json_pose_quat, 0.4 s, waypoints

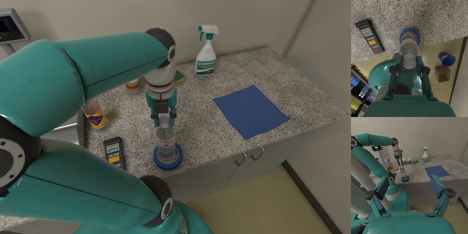R 311 -113 456, -6 99 -12, 99 5 -12, 96. L 154 387 234, 2 1 -100, 96 -28 1, 31. Camera 83 70 659, 20 59 -78, 95 -32 0
{"right": {"position": [0.311, -0.113, 0.456], "rotation": [0.510, -0.546, -0.513, -0.423], "gripper": 0.096}, "left": {"position": [0.154, 0.387, 0.234], "rotation": [0.000, 0.801, 0.598, 0.009], "gripper": 0.031}}

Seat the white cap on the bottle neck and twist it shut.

{"right": {"position": [0.311, -0.111, 0.456], "rotation": [0.509, -0.546, -0.513, -0.423]}, "left": {"position": [0.154, 0.387, 0.232], "rotation": [-0.003, 0.806, 0.591, 0.007], "gripper": 0.066}}
